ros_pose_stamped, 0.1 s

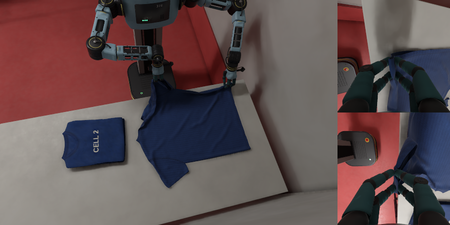R 414 -32 152, 8 0 -100, 100 0 8, 0, tips 19 -5 132, 19 9 132, -19 14 130, -19 -2 130. L 500 425 51, 33 0 -94, 94 0 33, 0, tips 19 6 132, 19 -10 132, -19 -8 133, -19 7 132. Base. Camera 1113 -187 1362, -36 13 -93, 22 97 5
right_pose: {position: {x: 0.4137, y: -0.0318, z: 0.1524}, orientation: {x: 0.706, y: 0.707, z: 0.027, w: 0.029}}
right_gripper: {position: 0.0000}
right_thumb: {thumb_x: 0.0194, thumb_y: -0.0054, thumb_z: 0.1320}
right_index: {index_x: 0.0186, index_y: 0.0094, index_z: 0.1322}
right_middle: {middle_x: -0.0186, middle_y: 0.0142, middle_z: 0.1302}
right_ring: {ring_x: -0.0186, ring_y: -0.0017, ring_z: 0.1303}
left_pose: {position: {x: 0.4997, y: 0.4248, z: 0.0507}, orientation: {x: 0.697, y: 0.697, z: 0.120, w: 0.117}}
left_gripper: {position: 0.0000}
left_thumb: {thumb_x: 0.0189, thumb_y: 0.0060, thumb_z: 0.1322}
left_index: {index_x: 0.0186, index_y: -0.0097, index_z: 0.1321}
left_middle: {middle_x: -0.0186, middle_y: -0.0083, middle_z: 0.1326}
left_ring: {ring_x: -0.0186, ring_y: 0.0074, ring_z: 0.1324}
base: {forward: 0.0000, left: 0.0000, turn_left: 0.000}

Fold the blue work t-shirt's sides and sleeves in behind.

right_pose: {position: {x: 0.4183, y: -0.0315, z: 0.1521}, orientation: {x: 0.706, y: 0.707, z: 0.027, w: 0.029}}
right_thumb: {thumb_x: 0.0188, thumb_y: 0.0218, thumb_z: 0.1145}
right_index: {index_x: 0.0186, index_y: -0.0292, index_z: 0.1044}
right_middle: {middle_x: -0.0186, middle_y: -0.0194, middle_z: 0.1094}
right_ring: {ring_x: -0.0186, ring_y: 0.0308, ring_z: 0.1045}
left_pose: {position: {x: 0.5044, y: 0.4250, z: 0.0506}, orientation: {x: 0.697, y: 0.697, z: 0.121, w: 0.118}}
left_gripper: {position: 0.0002}
left_thumb: {thumb_x: 0.0181, thumb_y: -0.0213, thumb_z: 0.1142}
left_index: {index_x: 0.0186, index_y: 0.0304, index_z: 0.1033}
left_middle: {middle_x: -0.0186, middle_y: 0.0310, middle_z: 0.1029}
left_ring: {ring_x: -0.0186, ring_y: -0.0303, ring_z: 0.1036}
base: {forward: -0.0023, left: 0.0000, turn_left: 0.000}
